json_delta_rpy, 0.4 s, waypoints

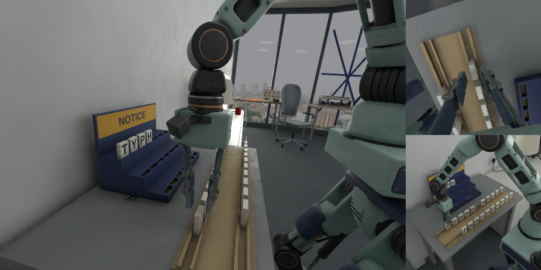R 451 228 85, -1 0 -100, 100 -2 -1, 30. Base. Camera 392 544 312, 18 -94 -28, -98 -21 6

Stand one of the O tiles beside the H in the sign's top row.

{"arm": {"position": {"x": 0.1, "y": 0.3, "z": -34.6}, "rotation": {"roll": 0.3, "pitch": 0.0, "yaw": 0.4}}, "base": {"forward": -0.1, "left": 0.1, "turn_left": 0.0}}
